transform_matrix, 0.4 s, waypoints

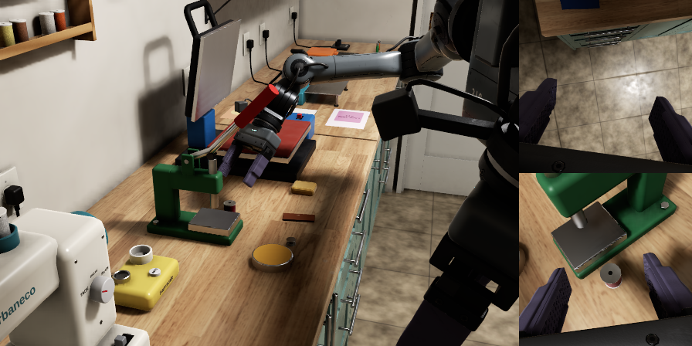R 445 -450 105, 53 48 -70, 66 -75 -1, 74. L 320 410 386, 23 -21 -95, -63 -78 2, 94. Base. Camera 464 713 643, -6 -91 -42, -100 6 0
right matrix: 0.528 0.664 0.529 0.445 0.457 -0.747 0.483 -0.450 0.716 -0.013 -0.698 0.105; gripper: 0.074
left matrix: 0.743 -0.627 0.234 0.320 -0.590 -0.779 -0.212 0.410 0.315 0.020 -0.949 0.386; gripper: 0.094
base: 0.000 0.000 0.000

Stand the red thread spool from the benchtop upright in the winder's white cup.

right matrix: 0.503 0.682 0.531 0.448 0.470 -0.732 0.494 -0.446 0.725 0.002 -0.688 0.087
